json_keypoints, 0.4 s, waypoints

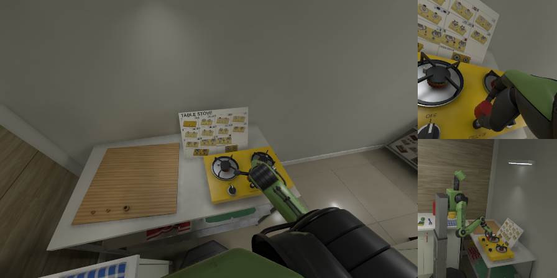R 358 -313 1006, 0 0 -100, 75 -66 0, 15, tips 14 26 124, 15 67 125, 6 44 63, -10 43 56. Base. Head -18 48. Camera 124 -25 1614, 64 -21 -74, -31 -95 0
{"arm": {"points": [357.8, -313.2, 1125.9, 344.6, -301.4, 1005.9, 370.9, -324.7, 1005.9], "thumb": [14.5, 25.7, 123.8], "index": [14.7, 67.4, 125.1], "middle": [6.4, 44.4, 63.1], "ring": [-10.0, 42.6, 55.8]}, "base": [0.0, 0.0, 0.000], "head": [-0.315, 0.838]}

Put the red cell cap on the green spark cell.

{"arm": {"points": [359.2, -312.7, 1125.8, 351.5, -305.9, 1005.8, 366.6, -319.2, 1005.8], "thumb": [15.3, 38.7, 120.9], "index": [17.2, 54.8, 121.5], "middle": [6.4, 43.9, 63.8], "ring": [-9.9, 42.2, 56.0]}, "base": [0.0, 0.0, -0.066]}
